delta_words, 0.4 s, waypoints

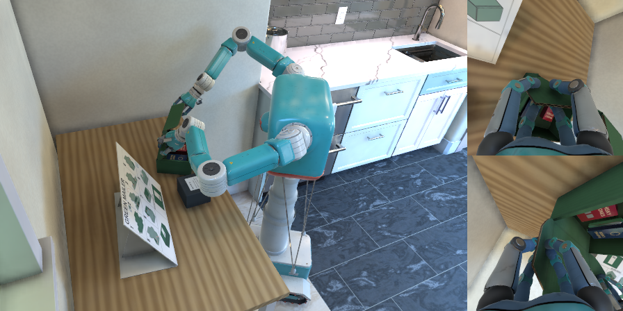R -218 909 1466, -65 73 -23, 12 -21 -97, 8, tips 0 -12 123, 7 0 123, 0 9 122, -10 0 123. L -232 910 1183, -61 74 28, -78 -63 -3, 11, tips 0 18 123, 19 0 124, 0 -6 123, -8 0 124. Base. Camera 1870, 4 62 79, 100 -7 0

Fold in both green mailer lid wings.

R right 9 down 1 near 11 tipnear 12 cw 13 tipleft 2 close 8t500515492i480500486m500480487r522500485 L right 12 down 3 away 12 tipaway 11 ccw 12 tipleft 2 close 11t500484492i473500485m500524483r523500483 B501500500
